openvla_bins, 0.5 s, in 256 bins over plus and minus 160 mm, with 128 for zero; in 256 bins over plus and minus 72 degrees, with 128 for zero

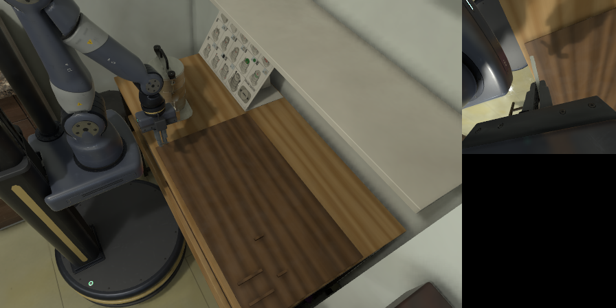R -221 -40 1003, 3 72 69, 88 -34 32, 6. Base. Camera 907, 7 -59 -80

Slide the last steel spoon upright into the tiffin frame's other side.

83 73 152 111 135 123 1 128 128 128
